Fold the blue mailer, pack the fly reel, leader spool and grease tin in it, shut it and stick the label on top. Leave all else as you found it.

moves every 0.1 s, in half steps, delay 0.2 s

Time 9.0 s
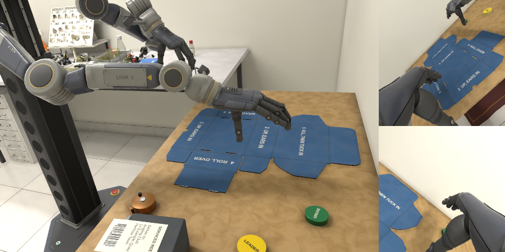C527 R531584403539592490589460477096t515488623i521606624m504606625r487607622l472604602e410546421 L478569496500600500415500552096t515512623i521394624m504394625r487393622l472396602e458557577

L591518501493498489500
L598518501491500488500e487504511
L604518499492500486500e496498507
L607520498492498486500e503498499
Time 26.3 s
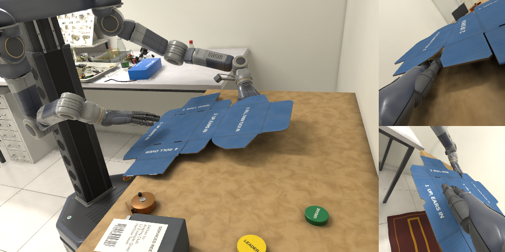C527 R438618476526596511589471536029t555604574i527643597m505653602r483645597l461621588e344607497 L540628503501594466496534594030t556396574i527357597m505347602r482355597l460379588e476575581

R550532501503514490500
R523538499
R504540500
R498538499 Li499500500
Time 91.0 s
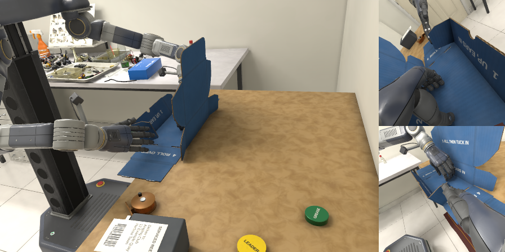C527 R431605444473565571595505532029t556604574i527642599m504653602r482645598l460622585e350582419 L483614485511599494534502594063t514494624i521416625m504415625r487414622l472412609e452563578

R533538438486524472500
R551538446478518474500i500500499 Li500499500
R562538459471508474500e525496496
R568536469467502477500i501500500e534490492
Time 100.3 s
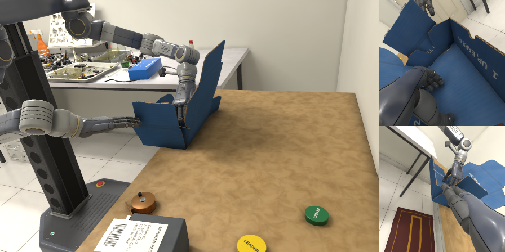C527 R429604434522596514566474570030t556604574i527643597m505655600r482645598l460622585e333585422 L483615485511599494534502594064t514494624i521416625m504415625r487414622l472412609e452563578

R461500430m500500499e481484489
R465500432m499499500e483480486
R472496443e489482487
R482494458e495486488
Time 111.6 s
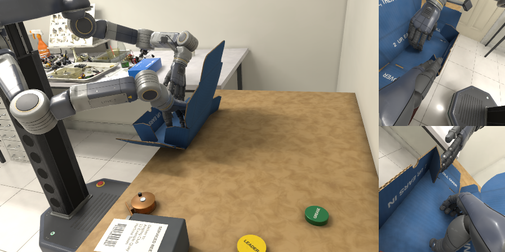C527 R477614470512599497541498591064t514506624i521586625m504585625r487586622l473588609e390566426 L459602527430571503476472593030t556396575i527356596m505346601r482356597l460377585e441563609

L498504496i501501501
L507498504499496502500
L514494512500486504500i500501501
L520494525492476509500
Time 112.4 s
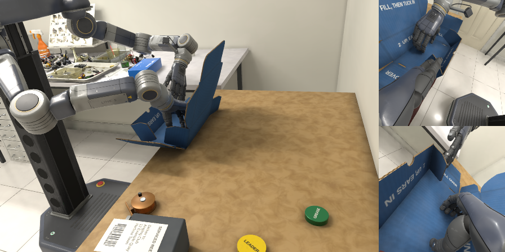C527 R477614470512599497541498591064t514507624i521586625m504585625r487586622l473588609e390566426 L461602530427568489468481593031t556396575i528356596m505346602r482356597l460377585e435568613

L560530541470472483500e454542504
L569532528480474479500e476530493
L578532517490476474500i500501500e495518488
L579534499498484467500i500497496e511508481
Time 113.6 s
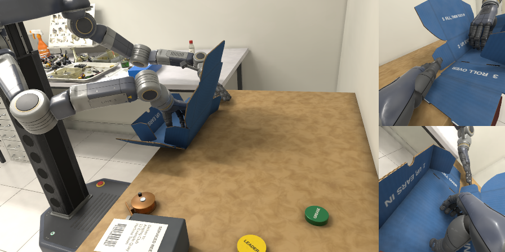C527 R477614470512599497541498591064t514506623i521586625m504585625r487586622l473588609e389566426 L507623532484586452448534579028t556396575i526361602m505346602r482356597l460377585e433580604

hold
Li500501500
Li501497496
L498502499
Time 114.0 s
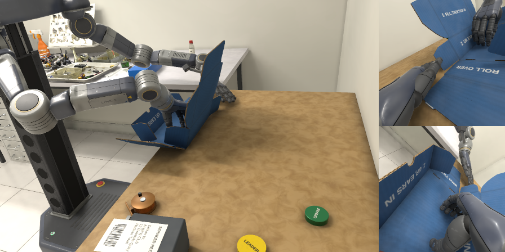C527 R477614470512599497541498591064t514506623i521586625m504585625r487586622l473588609e389566426 L510624531487587453450535579029t556396575i526359600m505346602r482356597l460377585e434579601

L498504499
Li500497496
hold
Li500501500
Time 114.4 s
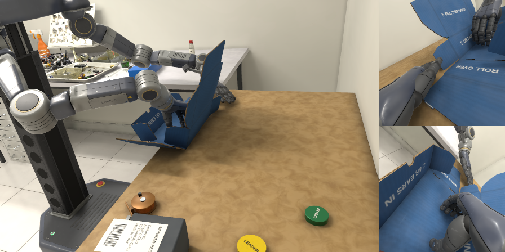C527 R477614470512599497541498591064t514506623i521586625m504585625r487586622l473588609e389566426 L509624531487587453450535579029t556396575i527359600m505346602r482356597l460377585e434580601

Li500497496
L499500493501500498500
L502504469503502495500e509496492
L496506454504506493500e511498485
L473504478501512494500i500501500e494506503
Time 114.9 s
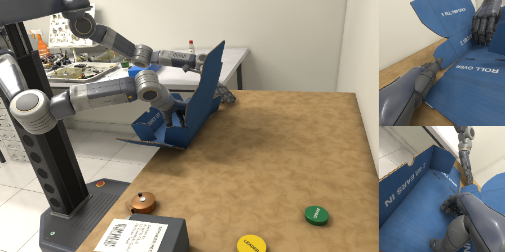C527 R477614470512599497541498591064t514506623i521586625m504585625r487586622l473588609e389566426 L509624530488588453450535579028t556396575i526360601m505346602r482356597l460377585e434580601

L448500510500516500500i502497496e476510523
L442496525498516508500i503496495e476508526
L446492522497514517500i503495493e484502521
L444482514498510529500i502496494e489496519
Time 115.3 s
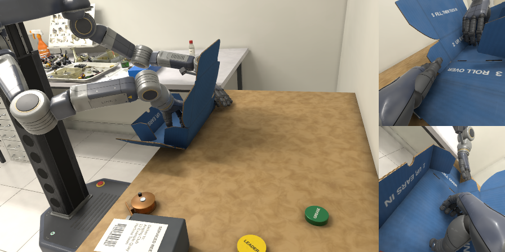C527 R477614470512599497541498591064t514506624i521586625m504585625r487586622l473588609e390566426 L506625526488588455456536582028t556396575i525361602m505346602r482356597l460377585e433581602

L436468503499504543500i502497494e491494520
L429452487498496561500i502497494e494492519
L427442470498490572500i502497494e496492516
L436438450499484571500i503498494e500494509
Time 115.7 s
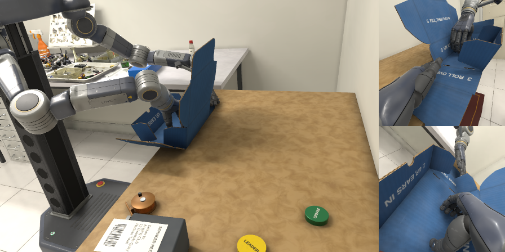C527 R477614470512599497541498591064t514506623i521586625m504585625r487586622l473588609e389566426 L493622530470584455457530585029t556396575i526358599m505346602r482356597l460377585e430580607

L447442435501482563500
L465458432501484542500i502499496
L483478433502486522500i502496493
L499492437502490508500i499499500m501504503
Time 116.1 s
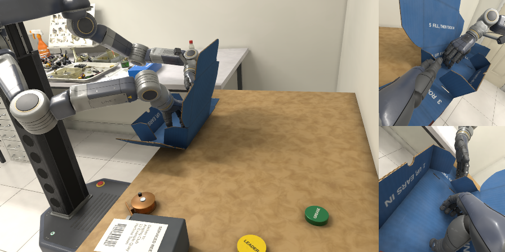C527 R477614470512599497541498591064t514506623i521586625m504585625r487586622l473588609e389566426 L475607520435557449439502579030t556396575i527356594m505346602r482356597l460377585e429579609

L509500443501494503500i499499501
L516504456500496500500i498501503m501501500e522494478
L512506475i499502504m501497497
L499500511500502500500i499503505m500498497
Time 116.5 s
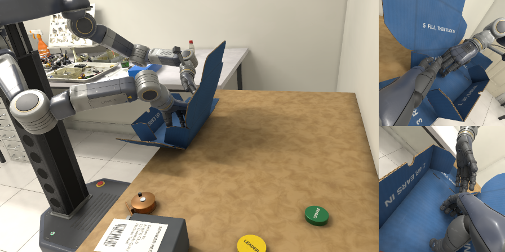C527 R477614470512599497541498591064t514506623i521586625m504585625r487586622l473588609e390566426 L474604507434551444433494574030t556396575i528353591m504350605r482356597l460377585e432580605

L489496544500506500500m500498497
L493498569498508499500m500498498
L498500572496508500500i500500499e480498528
L501500547i500499498m499499499
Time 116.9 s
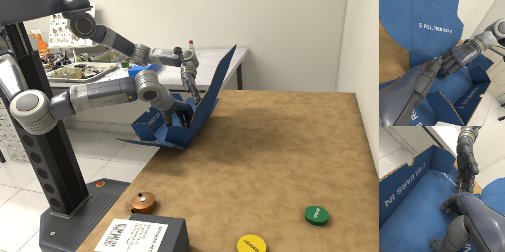C527 R477614470512599497541498591064t514506623i521586625m504585625r487586622l473588609e390566426 L474604508434551445434494575030t556396575i527356596m505348603r482356597l460377585e432579606

Li500500499m499500501
Li500501501
Li500501501m500501501
Lm501500500
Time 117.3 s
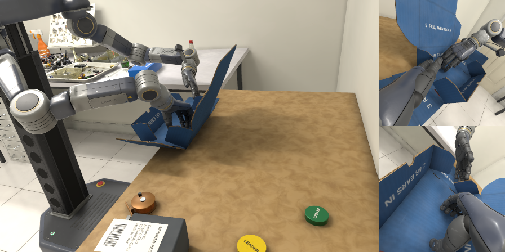C527 R477614470512599497541498591064t514506623i521586625m504585625r487586622l473588609e389566426 L474604519432550446436496577031t556396575i527356596m504346601r482356597l460377585e429579610

Lm500500499
L502500505502504497500m500501500
L507492541505512482500m500500499
L515486575507520467500m500500501
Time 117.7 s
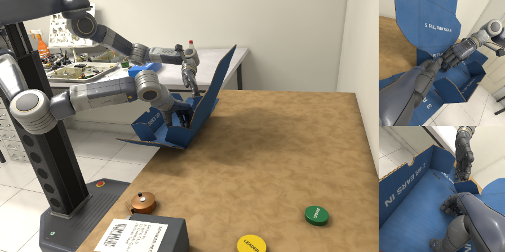C527 R477614470512599497541498591064t514506623i521586625m504585625r487586622l473588609e390566426 L474604519432550446436496577030t556396575i527357597m504346601r482356597l460377585e429579610

L518484582509524459500
L518488565509528455500m500501501e510466524
L521492528499528449500e511478509
L529498493488528445500m500499499e513496489
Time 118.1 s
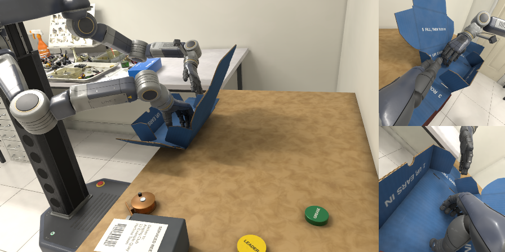C527 R477614470512599497541498591064t514506623i521586625m504585625r487586622l473588609e390566426 L477602532438566457446504584030t556396575i527357597m504346602r482356597l460377585e429575614

L549504461481530441500m500499499e528504463
L568508444477528439500e541504443
L562514439475526442500e538504441
L545518441479522451500
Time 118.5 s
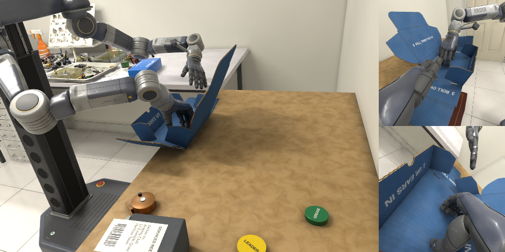C527 R477614470512599497541498591064t514506623i521586625m504585625r487586622l473588609e390566426 L485602533461584463472528592030t556396575i527357597m504346601r482356597l460377585e433573612

L521528438487514470500
L504536440
L497538461
L495534488
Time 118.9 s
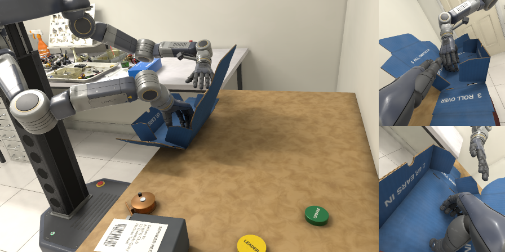C527 R477614470512599497541498591064t514506623i521586625m504585625r487586622l473588609e389566426 L496606520484588455500546589030t556396575i527357597m504346602r482356597l460377585e439574600

L489520503
L482508508
L477502508r500501502
L477504508r500501502
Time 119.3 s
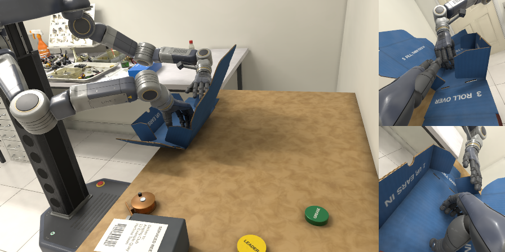C527 R477614470512599497541498591064t514506623i521586625m504585625r487586622l473588609e389566426 L495613515484588454500546589030t556396575i527357597m504346602r482355597l460377585e439577597

L477506508
L477508508r500500501e483508518
L477510508
L481508505r500501501
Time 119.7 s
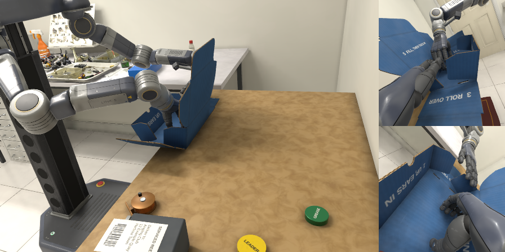C527 R477614470512599497541498591064t514506623i521586625m504585625r487586622l473588609e389566426 L490614517485588454500546589030t556396575i527357597m504346602r482355597l460377585e434580600

L487506502r501503503
L496504500
L505502496r501501501
L513498493t502501501
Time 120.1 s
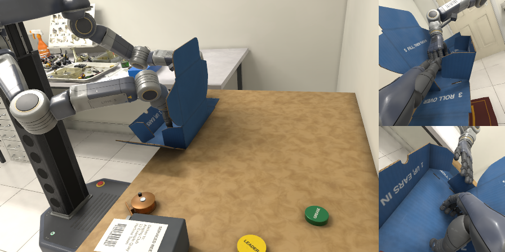C527 R477614470512599497541498591064t514506623i521586625m504585625r487586622l473588609e390566426 L486615519485587454500547588029t554395574i527357597m504346602r482354597l460377585e431582603

L516496493
L513494493r499501501
L513496493t501500500
L516498493r498501501
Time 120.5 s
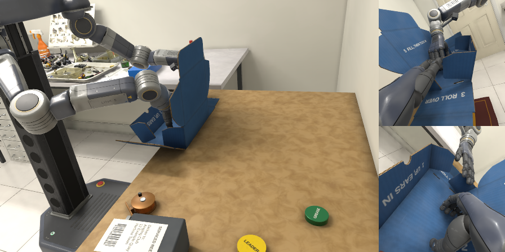C527 R477614470512599497541498591064t514506623i521586625m504585625r487586622l473588609e390566426 L488614518484587454500547589030t556396575i527357597m504346602r484355597l460377585e433581601

L517498491
L510498494
L482496508500502496500t499499500
L450494523498504492500e457522540
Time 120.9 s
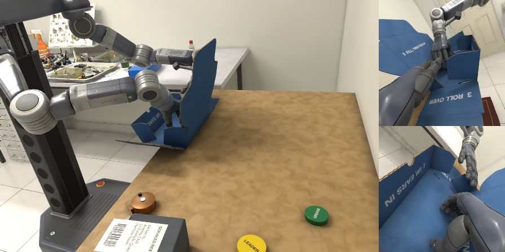C527 R477614470512599497541498591064t514506623i521586625m504585625r487586622l473588609e389566426 L491613517484587454500547588030t557397575i527357597m504346602r483355597l460377585e436579599

L432492531495506488500e438530548
L427490532495506488500r501500500e431532541
L428490530495506488500r501499499e429530531
L437494526496506491500e436526524
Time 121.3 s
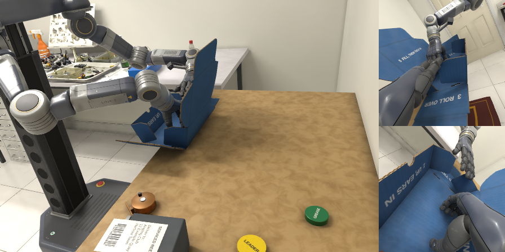C527 R477614470512599497541498591064t514506623i521586625m504585625r487586622l473588609e390566426 L483612521489587453505548588030t557397574i527357597m504346602r481356598l460377585e428583606

L463510516
L489524503500502500500
L509524496
L519516490
